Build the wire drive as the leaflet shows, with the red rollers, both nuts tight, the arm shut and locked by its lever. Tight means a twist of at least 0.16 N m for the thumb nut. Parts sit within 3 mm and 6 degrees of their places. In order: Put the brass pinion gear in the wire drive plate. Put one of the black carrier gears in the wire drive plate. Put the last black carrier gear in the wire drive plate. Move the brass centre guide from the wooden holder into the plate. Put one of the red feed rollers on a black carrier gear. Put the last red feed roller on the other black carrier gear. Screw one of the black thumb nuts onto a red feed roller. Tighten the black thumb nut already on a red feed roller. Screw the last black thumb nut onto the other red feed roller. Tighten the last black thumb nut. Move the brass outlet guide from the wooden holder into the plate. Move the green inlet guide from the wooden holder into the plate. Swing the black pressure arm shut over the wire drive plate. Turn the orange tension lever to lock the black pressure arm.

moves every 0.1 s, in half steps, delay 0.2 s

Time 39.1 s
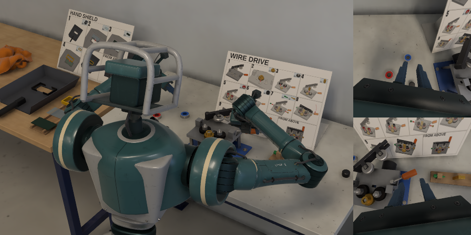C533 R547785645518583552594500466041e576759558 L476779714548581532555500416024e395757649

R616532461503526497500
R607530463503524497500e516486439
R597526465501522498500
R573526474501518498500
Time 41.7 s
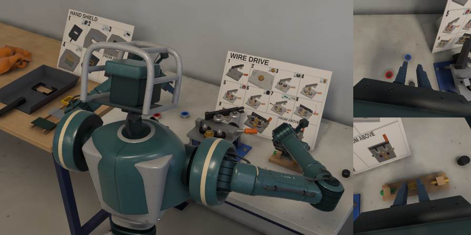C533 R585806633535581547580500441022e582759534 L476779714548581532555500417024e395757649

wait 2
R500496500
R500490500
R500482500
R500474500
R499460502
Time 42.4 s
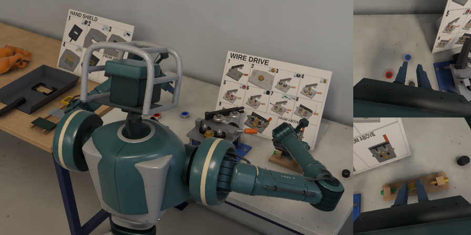C533 R585805633534582546580500441021e582759534 L476779714548581532555500417024e395757649

R492446503
R472426510
R449412522
R422418535
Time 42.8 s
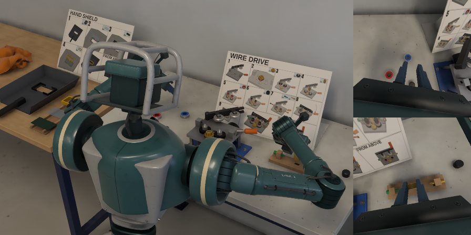C533 R584798633535582546580500441021e583757534 L476779714548581532555500417024e395757649

R401432546e482494593
R389448551
R386456551
R383466552
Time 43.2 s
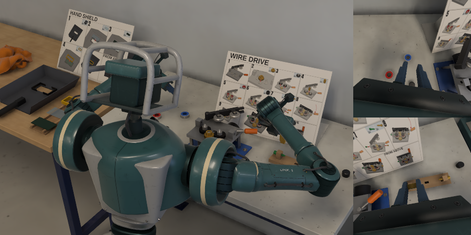C533 R569782639535582546580500441021e581756548 L476779714548582532555500417024e395756649

R382474553e452472604
R379482556e449450601
R379488556e443440596
R380498552502500501500e431460588
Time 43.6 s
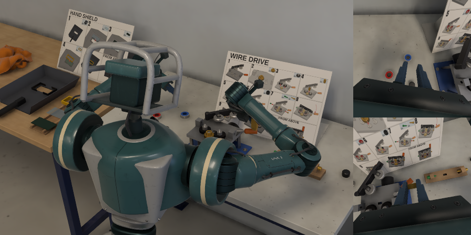C533 R542774651535581546580499440021e569750575 L476779714548582532555500417024e395756649

R388510548e427466577
R417532537e444484552
R450548523
R478548510
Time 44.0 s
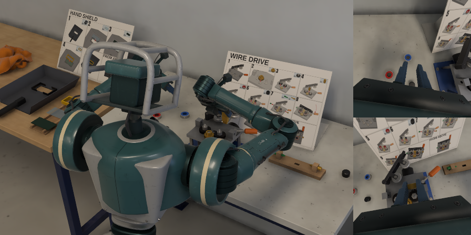C533 R521774661535581546580499440021e558744588 L476779714548582532555500417024e395757649

R495534503
R500514500
hold
hold
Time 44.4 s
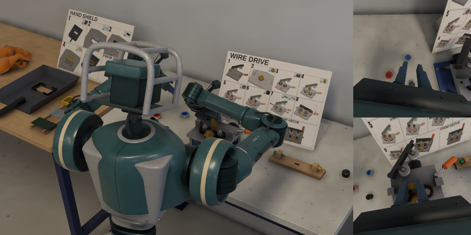C533 R514782664535581547580500440021e553746591 L476779714548582532555500417024e395757649

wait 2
R501504498
R503510500
R503512500
R501512498
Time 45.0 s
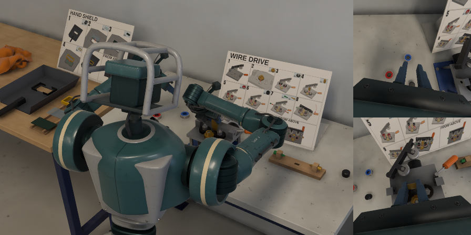C533 R514784663535581547580500440021e553747591 L476779714548581532555500417024e395757649

R500512500
R500512500
R500510500
R500508500
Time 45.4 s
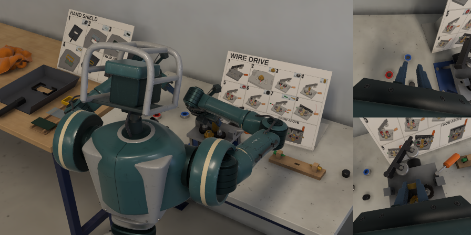C533 R515786663535581547580500440021e554748590 L476779714548581532555500417024e395757649

hold
hold
hold
R500502500500500500510
R500502500500500500507
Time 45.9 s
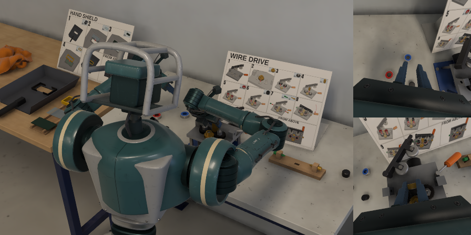C533 R515787663535581547580500440021e554749590 L476779714548581532555500417024e395757649

hold
R500500500
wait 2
R500482500
R494462500500496500529
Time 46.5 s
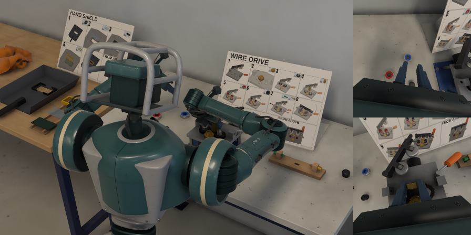C533 R515788663535581547580500440028e554749590 L476779714548581532555500417024e395757649

R465450507501480498500
R430454510501462498500
R398474517501444498500
R382502519501434498500
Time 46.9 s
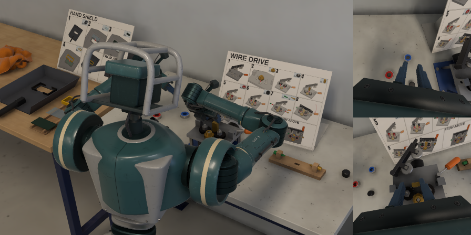C533 R508779664529581552588500452047e552745592 L476779714548581532555500417024e395757649

R378528518503430500500
R381544515503434500500
R390562513503438500500
R400576511502444501500
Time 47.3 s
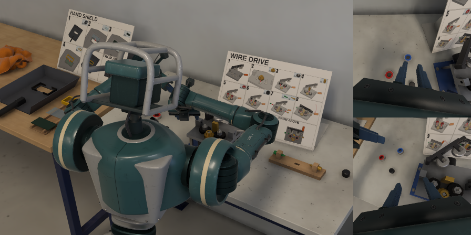C533 R486782667506580560600499492057e547745595 L476779714548582532555500417024e395757649

R424586508502456501500
R445590505502468501500
R470580503502482501500
R489564501
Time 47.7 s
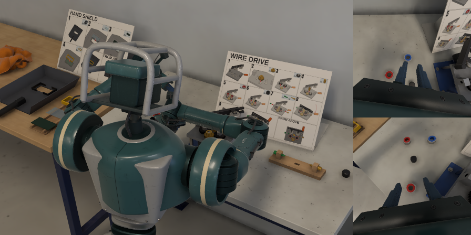C533 R466799669483579558595499530057e539755597 L476779714548582532555500417024e395757649

R500542500
R500524500
R500510500
hold
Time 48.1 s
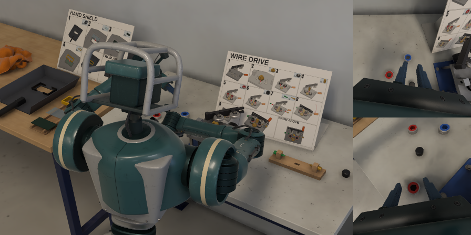C533 R464809669480579558595500532057e538760596 L476779714548581532555500417024e395757649

hold
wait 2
R500514497500498500500e501500498
R500528497
R500528497500498500500
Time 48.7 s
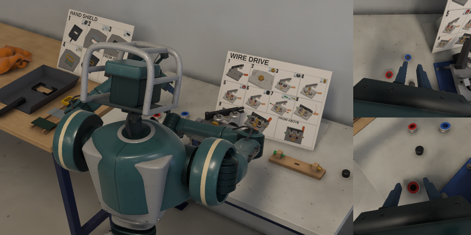C533 R464809669480579558595500532057e537760596 L476779714548581532555500417024e395757649

R498520499
hold
hold
hold
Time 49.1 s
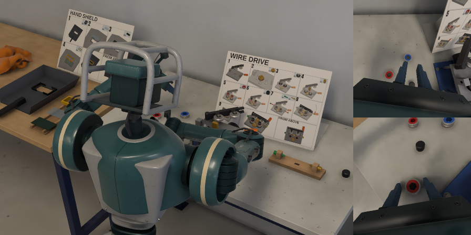C533 R464814669479579558594500534057e537762595 L476779714548581532555500417024e395757649

R500500500500500500460
R500500500500500500460
R500500500500500500460
hold
R500500500500500500460
R500500500500500500460
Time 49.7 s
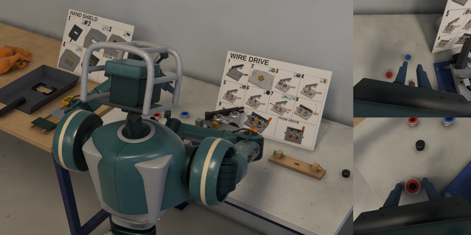C533 R464815669479579558594500534047e537762595 L476779714548581532555500417024e395757649

R500500500500500500490
R500500500500500500490
R500500500500500500490
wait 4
R501480498
R504454498
R514420496502496501500
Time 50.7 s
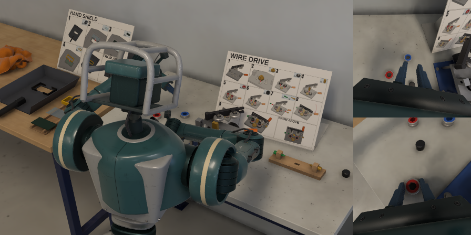C533 R464815669479579558594500534039e537762595 L476779714548581532555500417024e395757649

R528400492500494500500
R549394487500488500500
R568402480500484500500
R591420476500478500500e588448455
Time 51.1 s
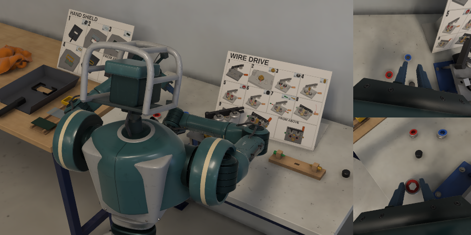C533 R467800668478579558593500536039e542755595 L476779714548581532555500417024e395757649

R606436470498476499500
R614454467498474499500
R615468465500472500500
R614484467500472500500
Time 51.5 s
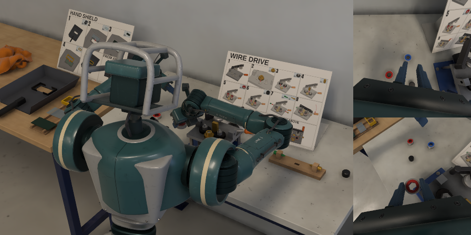C533 R484783663471579554588499548039e559745587 L476779714548581532555500416024e395757649

R610498469500474500500
R588510476500480500500
R560518483498486499500
R529520491498492499500
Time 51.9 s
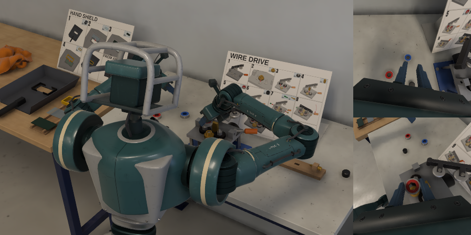C533 R510779656460579547576499566039e575744567 L476779714548581532555500416024e395757649

R513516498
hold
hold
R498500499
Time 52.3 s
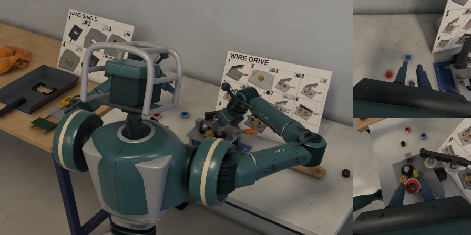C533 R516783654458579545572499569039e576745565 L476779714548581532555500417024e395757649

hold
hold
hold
R500508500499500502500
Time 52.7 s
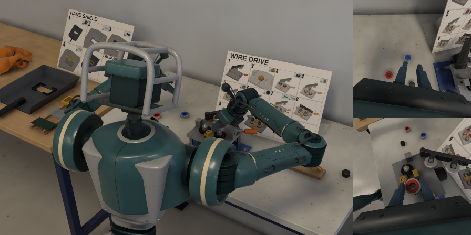C533 R516783654458579545572499569039e576745565 L476779714548581532555500417024e395757649

R498514499499500504500
R497516497
R498512499
R500510500
R500512500
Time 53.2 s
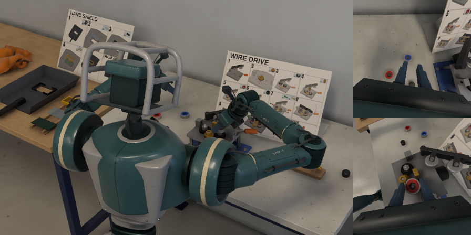C533 R515785654457579544572501569039e576747565 L476779714548581532555500417024e395757649

R500514500
R500514500
R500510500
R500506500
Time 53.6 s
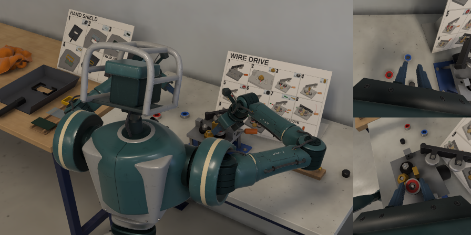C533 R515788654457579544572501569039e576748564 L476779714548581532555500417024e395757649

hold
hold
R500502500
hold
hold
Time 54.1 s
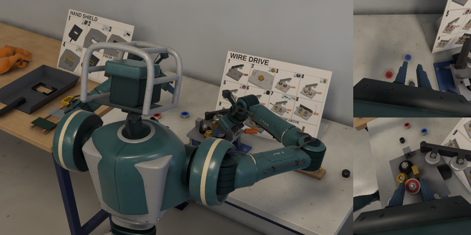C533 R515789654457579544572501569039e576749564 L476779714548581532555500417024e395757649

R500502500500500500510
R500502500500500500506
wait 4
R500476500 L488516508500498500533
R507456495500502500500 L474534517501496498500
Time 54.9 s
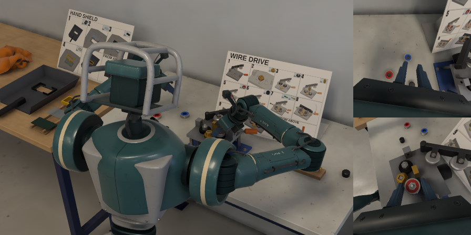C533 R515789654457579544572501569045e576749564 L476779714548581532555500417024e395757649

R543452479497508497500 L457560531503492497500
R581466462495516496500e530468444 L446578538503490497500
R601480455495520496500 L440586541503488497500
R598494455495520496500 L442586539503488497500
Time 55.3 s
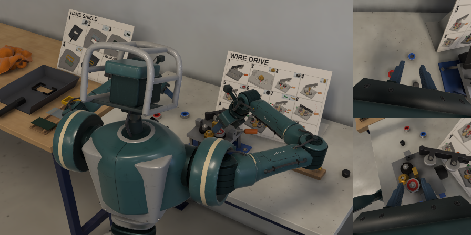C533 R519783652459579545574501567045e578746562 L471786718548581534558500418044e392759648

R573500463497516497500 L454572531503490497500
R548500476498510499500 L470556522503494497500
R523500489498504499500 L485534511
L495520503
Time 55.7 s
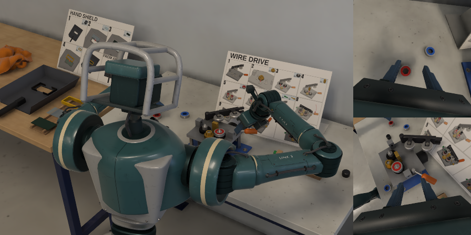C533 R539780643467581548583500556045e584742546 L459804726547579539564500423057e387766644

L500508500
hold
hold
hold
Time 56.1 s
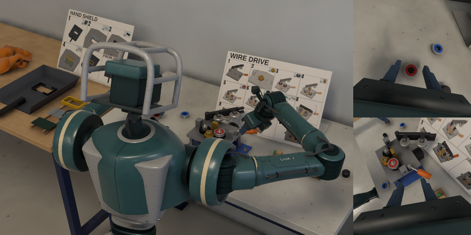C533 R541780642468582548583500555045e584742546 L458808727547578540565500424057e387767644

hold
L500514500500498500500
L500528497499496502500
L498532496
L498520499
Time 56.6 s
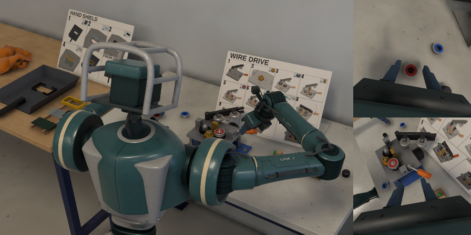C533 R541780642468582548583500555045e584742546 L458811727546579540566500425057e388768643

hold
hold
L500500500
L500500500500500500460
